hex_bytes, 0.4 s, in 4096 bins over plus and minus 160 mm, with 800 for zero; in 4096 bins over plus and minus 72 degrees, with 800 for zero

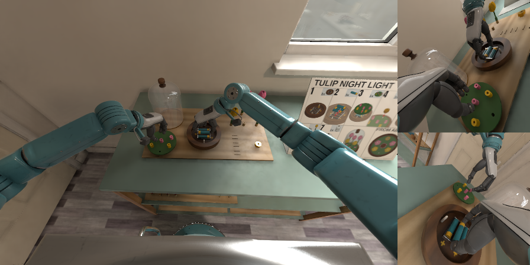R 22 506 380, 0 100 0, -100 0 4, 32, tips 15 14 125, 15 78 126, 6 44 63. L -160 474 338, 0 100 0, -44 0 -90, 28, tips 15 -25 124, 23 -68 125, 6 -68 125. Base. Camera 548, 0 80 59, 100 0 0

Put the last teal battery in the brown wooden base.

80080080080080080091D7FD7D48008008477FD80080184D800800800800800800B4F800800800800800800800800800800800800
